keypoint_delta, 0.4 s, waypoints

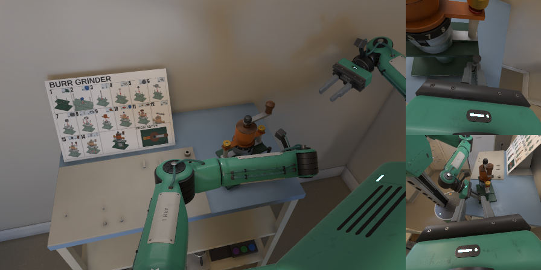R 415 538 727, -76 48 -45, -51 0 86, 36. L 254 765 645, -25 70 66, 93 0 36, 9. Base. Camera 841, 2 71 70, 100 -3 0

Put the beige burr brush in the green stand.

R500500500 L500510499491500498508500504 B500500500
